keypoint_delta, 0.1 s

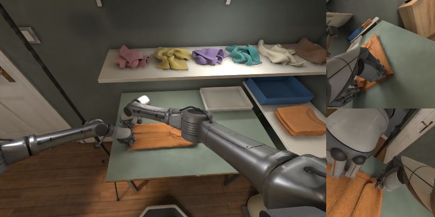R -206 754 484, 7 100 0, -100 7 6, 0, tips 16 38 136, 25 52 135, 7 56 138, -11 51 131. L -190 753 369, 12 99 2, -98 12 -13, 0, tips 17 -43 135, 27 -53 135, 7 -55 137, -11 -51 132. Base. Camera 1573, 0 76 65, 100 0 0

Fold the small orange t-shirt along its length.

R506491497492501507491500507t503524492i498492497m499490495r500501500 L504492497489501503498502505t503480493i496511495m499508496r500500500 B500500500
